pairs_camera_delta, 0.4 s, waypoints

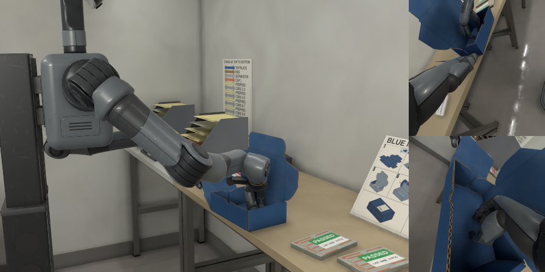R 165 261 1480, 10 97 21, 1 -22 98, 30, tips 16 24 123, 26 70 125, 6 70 124, -15 71 121. L -104 196 1652, -6 98 21, -96 -11 25, 27, tips 58 -103 74, 33 -142 97, 6 -151 102, -22 -144 96. Base. Camera 1344, -2 -98 -18

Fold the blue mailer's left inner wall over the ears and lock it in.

R: position x=+0 y=+12 z=+1 rotation rx=+0.5 ry=-0.2 rz=+0.3 grip=-1 thumb thumb_x=+1 thumb_y=+2 thumb_z=+1 index index_x=+0 index_y=+0 index_z=+0 middle middle_x=+0 middle_y=-1 middle_z=+1 ring ring_x=+0 ring_y=+0 ring_z=+0 | L: position x=+60 y=-50 z=+1 rotation rx=+3.8 ry=+20.5 rz=+11.3 grip=+1 thumb thumb_x=+0 thumb_y=+0 thumb_z=+0 index index_x=+0 index_y=+0 index_z=+0 middle middle_x=+0 middle_y=-1 middle_z=-1 ring ring_x=+0 ring_y=+0 ring_z=+0 | base forward=+0 left=+0 turn_left=+0.0
